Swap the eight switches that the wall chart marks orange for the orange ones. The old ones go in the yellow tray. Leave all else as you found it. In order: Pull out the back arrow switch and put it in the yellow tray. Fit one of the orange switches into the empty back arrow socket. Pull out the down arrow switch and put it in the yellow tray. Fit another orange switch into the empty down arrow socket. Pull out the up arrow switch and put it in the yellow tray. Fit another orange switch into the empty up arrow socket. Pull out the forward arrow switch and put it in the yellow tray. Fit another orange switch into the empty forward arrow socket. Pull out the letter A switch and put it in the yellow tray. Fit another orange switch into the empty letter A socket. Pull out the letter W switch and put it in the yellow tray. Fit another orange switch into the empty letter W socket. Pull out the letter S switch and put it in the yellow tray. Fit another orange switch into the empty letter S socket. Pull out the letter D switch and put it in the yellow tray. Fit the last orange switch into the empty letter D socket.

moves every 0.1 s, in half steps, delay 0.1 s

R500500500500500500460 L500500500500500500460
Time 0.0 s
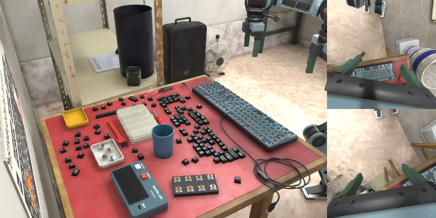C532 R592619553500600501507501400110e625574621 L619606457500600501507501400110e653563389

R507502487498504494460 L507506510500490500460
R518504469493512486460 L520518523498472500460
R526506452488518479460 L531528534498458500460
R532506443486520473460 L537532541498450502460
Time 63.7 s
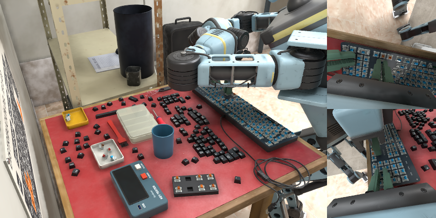C532 R553641520531567433411495454011e595603605 L560641504496600499546501411006e514589444

L500486500
L498492501
hold
hold
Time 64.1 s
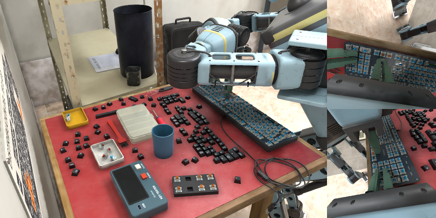C532 R553641520531567433411495454011e595603605 L560638504496600499546501411006e514587445

hold
L497488500
L494476499
L476470495500502503500
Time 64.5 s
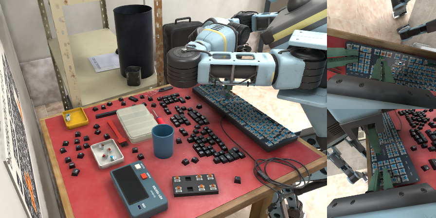C532 R553641520531567433411495454011e595603605 L560636504496600499546502411006e514586445

L453470490497504507500
L424480484496504508500
L402492477497504510500
L390498474498506511500
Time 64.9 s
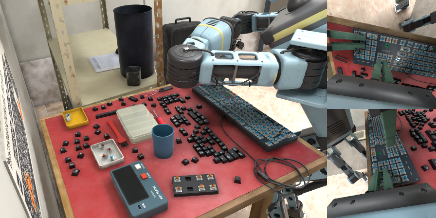C532 R553641520531567433411495454011e595603605 L548631501491600498544502410006e514583438

L388500475497506512500e507496435
L389500477497506512500e509494444
L391500476497506512500e509500451
L390500474497506512500e510500456
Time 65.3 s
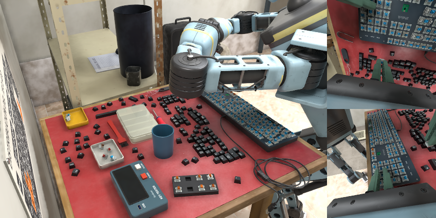C532 R553641520531567433411495454011e595603605 L524630495483598496539503408006e515582423

L388502475495508514500e509500464
L388502475495508514500e508500470
L389500477497506512500e506500478
L388500475497506512500e505498484
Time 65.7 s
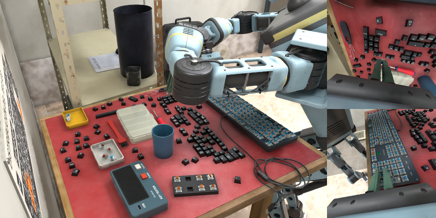C532 R553641520531567433411495454011e595603605 L500630489474596494534504406006e517583416

L389502477495506514500
L389500477495506514500
L389502477497506512500
L386502476497506512500
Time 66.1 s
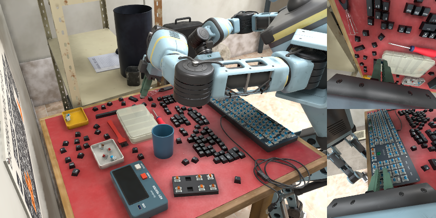C532 R553641520531567433411495454011e595603605 L476630483465593492530503405006e518583414

L386502476495506514500
L389502477495506514500e494498519
L390504478497508512500e492496526
L389506480497508512500
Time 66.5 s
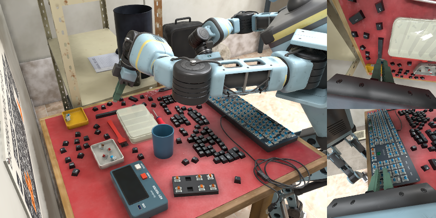C532 R553641520531567433411495454011e595603605 L451631476457590490525502403006e517583416

L389510480495506514500
L391514480495506514500
L398514482497506512500
L421512486497504510500
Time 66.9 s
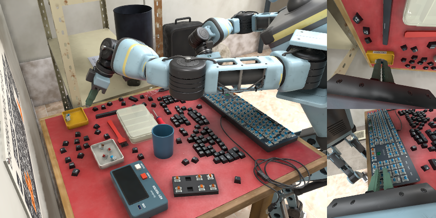C532 R553641520531567433411495454011e595603605 L428633471449585489521500402006e515585425

L446510494497502507500
L473506500
L491504504
L498502504
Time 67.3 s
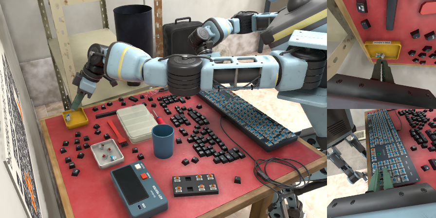C532 R553641520531567433411495454011e595603605 L419634468446583489519499402006e514587434

hold
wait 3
L497502502
hold
hold
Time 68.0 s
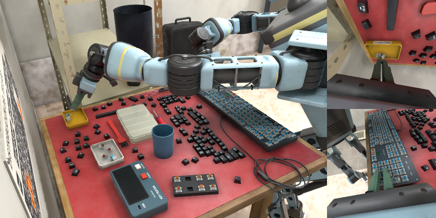C532 R553641520531567433411495454011e595603605 L418634469446583489519500402006e514587434

hold
L496506488500498500500
L493510473501496502500
L491522464501496502500
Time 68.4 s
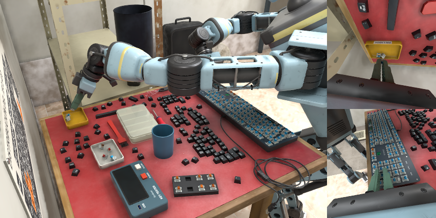C532 R553641520531567433411495454011e595603605 L418635468446583489520500402006e514588434

L491532467500496500500
L493536480
L497532492498498501510e500506500
L499520498498500501504
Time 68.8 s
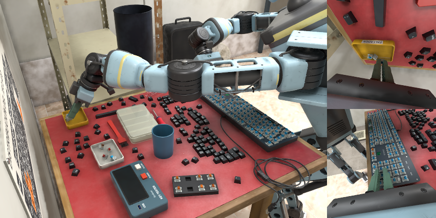C532 R553641520531567433411495454011e595603605 L417639462445583488523500403006e514590431

L498508501
hold
hold
hold
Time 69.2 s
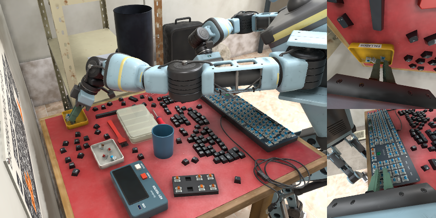C532 R553641520531567433411495454011e595603605 L417643461445582487523500403010e514591431

hold
hold
hold
hold
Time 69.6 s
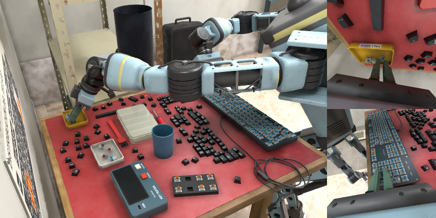C532 R553641520531567433411495454011e595603605 L417643461445582487523500403010e514591431

hold
hold
L498488501
L502474499
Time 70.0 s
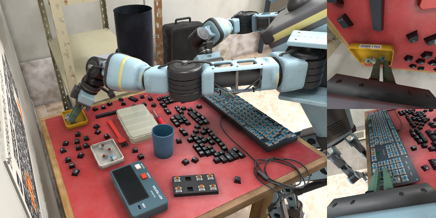C532 R553641520531567433411495454011e595603605 L417643461445582487523500403010e514591431

L510462490502500496500
L525458480501500492500
L545458463501502487500
L564460449501504487500
